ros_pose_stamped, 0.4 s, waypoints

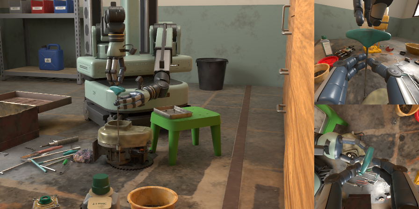R 633 -360 367, 0 0 -100, 64 -77 0, 25, tips 0 -21 145, 12 20 147, -12 21 147. L 631 -353 276, 34 -93 -11, -94 -34 0, 0, tips 0 9 146, 12 -8 147, -12 -9 147. Camera 1989 -900 585, -87 45 -21, 46 89 0
right_pose: {position: {x: 0.6334, y: -0.3599, z: 0.3666}, orientation: {x: -0.940, y: -0.341, z: 0.000, w: 0.001}}
right_gripper: {position: 0.0248}
right_thumb: {thumb_x: 0.0000, thumb_y: -0.0214, thumb_z: 0.1454}
right_index: {index_x: 0.0115, index_y: 0.0204, index_z: 0.1467}
right_middle: {middle_x: -0.0115, middle_y: 0.0206, middle_z: 0.1469}
left_pose: {position: {x: 0.6314, y: -0.3530, z: 0.2760}, orientation: {x: 0.609, y: -0.427, z: 0.548, w: 0.383}}
left_gripper: {position: 0.0004}
left_thumb: {thumb_x: 0.0000, thumb_y: 0.0090, thumb_z: 0.1458}
left_index: {index_x: 0.0115, index_y: -0.0085, index_z: 0.1468}
left_middle: {middle_x: -0.0115, middle_y: -0.0086, middle_z: 0.1465}

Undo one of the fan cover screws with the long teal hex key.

right_pose: {position: {x: 0.6330, y: -0.3597, z: 0.3426}, orientation: {x: -0.986, y: -0.167, z: 0.001, w: 0.001}}
right_thumb: {thumb_x: 0.0000, thumb_y: -0.0220, thumb_z: 0.1455}
right_index: {index_x: 0.0115, index_y: 0.0205, index_z: 0.1467}
right_middle: {middle_x: -0.0115, middle_y: 0.0211, middle_z: 0.1469}
left_pose: {position: {x: 0.6314, y: -0.3530, z: 0.2761}, orientation: {x: 0.609, y: -0.427, z: 0.548, w: 0.383}}
left_gripper: {position: 0.0000}
left_thumb: {thumb_x: 0.0000, thumb_y: 0.0018, thumb_z: 0.1428}
left_index: {index_x: 0.0115, index_y: -0.0035, index_z: 0.1447}
left_middle: {middle_x: -0.0115, middle_y: -0.0048, middle_z: 0.1451}
